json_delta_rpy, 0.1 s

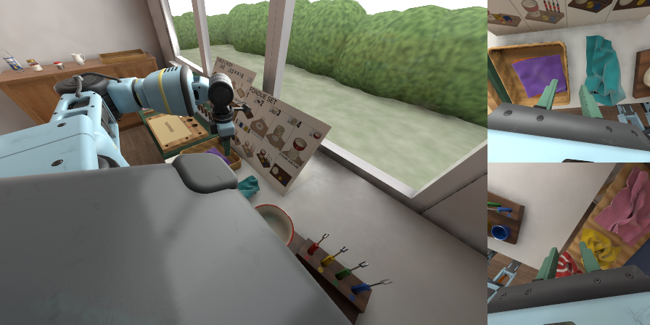R 451 -266 259, 10 0 -99, 71 -70 7, 40. L 360 472 158, -1 0 -100, -32 -95 0, 42. Base. Head 54 46. Camera 150 66 548, 41 57 -72, 81 -58 0

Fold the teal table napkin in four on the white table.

{"left": {"position": {"x": 3.8, "y": -3.7, "z": -3.5}, "rotation": {"roll": 0.0, "pitch": 0.0, "yaw": -3.9}, "grip": 0.35}}
